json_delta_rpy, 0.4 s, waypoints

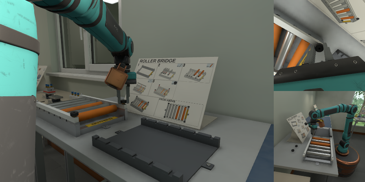R 676 139 82, 0 -1 -100, 46 -89 1, 25. Camera 14 -207 248, 91 39 -16, 39 -92 -1

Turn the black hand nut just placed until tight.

{"arm": {"position": {"x": -0.5, "y": 0.6, "z": -1.3}, "rotation": {"roll": 0.0, "pitch": 0.1, "yaw": 0.3}, "grip": 0.36}}
